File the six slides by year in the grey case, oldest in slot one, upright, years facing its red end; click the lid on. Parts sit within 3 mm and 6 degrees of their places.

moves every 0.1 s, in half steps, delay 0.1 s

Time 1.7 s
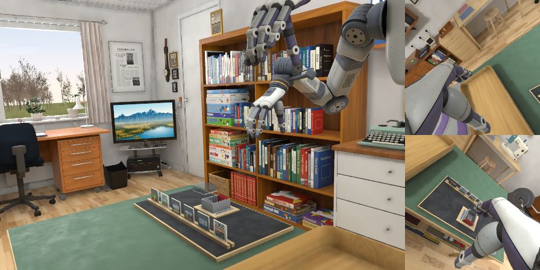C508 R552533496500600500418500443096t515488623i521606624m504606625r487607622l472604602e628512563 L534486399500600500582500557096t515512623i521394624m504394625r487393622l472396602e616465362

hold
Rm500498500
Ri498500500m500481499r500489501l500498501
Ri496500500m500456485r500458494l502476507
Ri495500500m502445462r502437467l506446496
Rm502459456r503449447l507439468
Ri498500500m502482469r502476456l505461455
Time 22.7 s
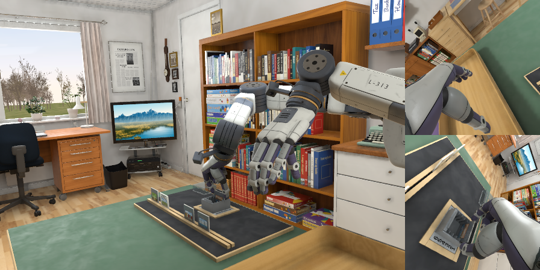C508 R511578490523596514443502582034t515513625i515580626m506544569r490541561l479540555e547508535 L534542399500600500582500557096t515512623i521394624m504394625r487393622l472396602e616521362

R500482500m500500504
R495462502m500500504r500499503
R467460509m500500503r500500502l500500502
R434470520m500500502r500500502
R410486530r500500502
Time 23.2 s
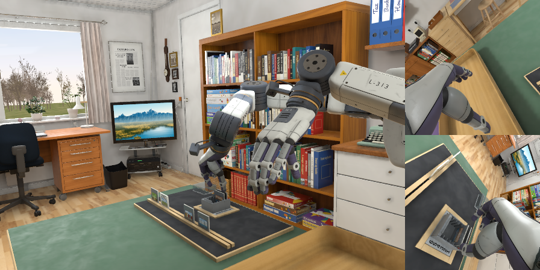C508 R507571491523596514443502582035t515512625i515581626m506544573r490540564l478540558e547506536 L534542399500600500582500557096t515512623i521394624m504394625r487393622l472396602e616521362

R399496533501500503500l501499501e489496475
R398502535e487496470
R399502533e483500461
R399502533501500503500e481502453
R397504532e482508446
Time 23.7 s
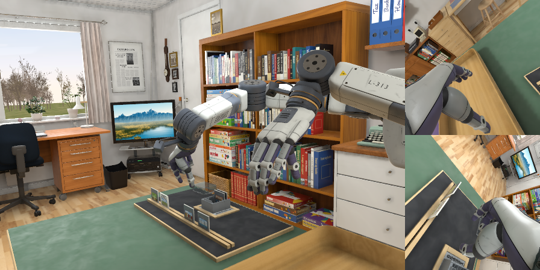C508 R483570499523596514443502582035t515512625i515581626m506544574r490540566l479539559e545506530 L534542399500600500582500557096t515512623i521394624m504394625r487393622l472396602e616521362

R397504532t500501500
R403504530501500503500
R425508524
R450514516
R475514507
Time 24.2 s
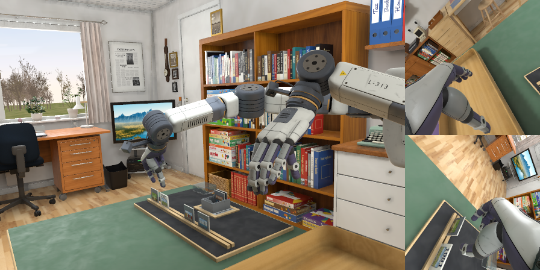C508 R461572506522596514444501583034t515513625i515581626m506544574r490540566l479539559e540510513 L534542399500600500582500557096t515512623i521394624m504394625r487393622l472396602e616521362

hold
hold
hold
R498512499502500501500
R497524498
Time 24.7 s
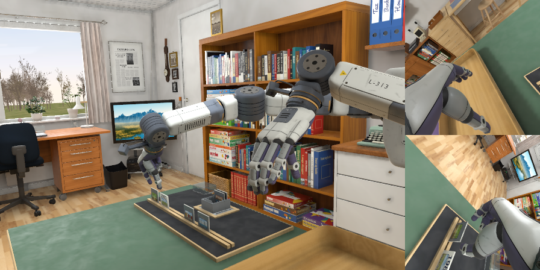C508 R459574507521597515444500583034t515513625i515581626m506544574r490540566l479539559e539512509 L534542399500600500582500557096t515512623i521394624m504394625r487393622l472396602e616521362

R499530497
R498526499
R500516500
hold
hold
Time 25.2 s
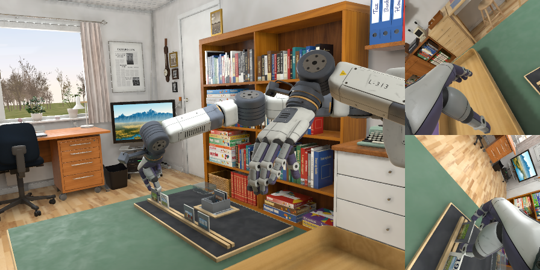C508 R458579507521597515444500583034t515513625i515581626m506544574r490540566l479539559e539515507 L534542399500600500582500557096t515512623i521394624m504394625r487393622l472396602e616521362

hold
Rt499505500i500495500
hold
Rt500504500i500495500
Rt501501499
R500496500t501504499i501495499m500500498r500501498l500500498
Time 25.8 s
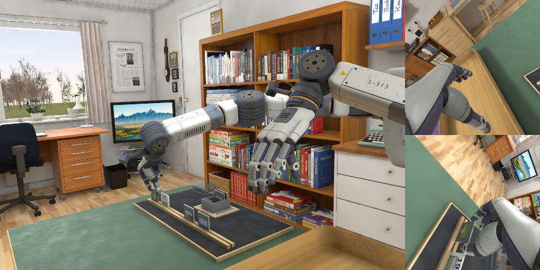C508 R458579507521597515444500583030t515515625i515578626m506544574r490540566l479539559e539515508 L534542399500600500582500557096t515512623i521394624m504394625r487393622l472396602e616521362

R500476500m500500497r500500497
R503452499t500506499i501495499m500500497l500500497
R516426495m500500497r500500497
R536418488t500505500l500501498e512442552
R568436476m500500498r500501498
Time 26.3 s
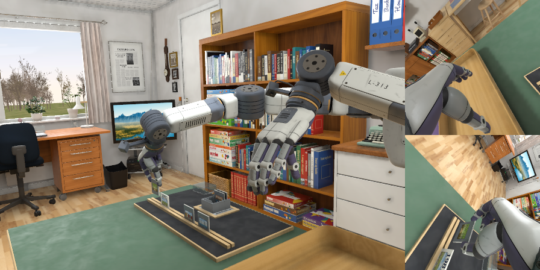C508 R460568506521597515444500583029t515516624i515577625m506544570r490540562l479539556e540511511 L534542399500600500582500557096t515512623i521394624m504394625r487393622l472396602e616521362

R594468468
R607490461
R607498461
R608500459501500498500
R608500459e514494533
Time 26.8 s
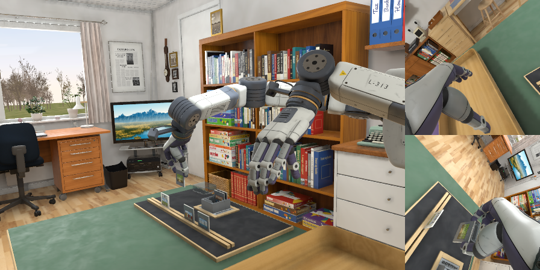C508 R484562498520597515443499582030t515516624i515577625m506544569r490541561l478540555e545503528 L534542399500600500582500557096t515512623i521394624m504394625r487393622l472396602e616521363

R607500461e509494521
R603502464e507490513
R578510471e504486505
R553518479
R525514489
